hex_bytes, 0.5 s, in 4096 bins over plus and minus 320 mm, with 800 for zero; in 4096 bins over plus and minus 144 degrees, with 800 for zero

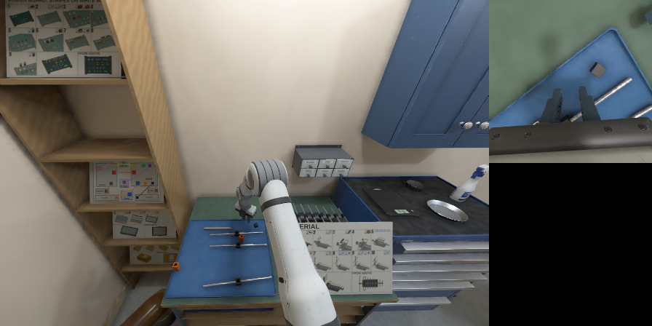R 11 761 646, 5 99 9, 85 0 -52, 25. Base. Camera 1619, 0 51 86, 100 0 0

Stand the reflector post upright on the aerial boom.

7576747C387385C58FC55800800800
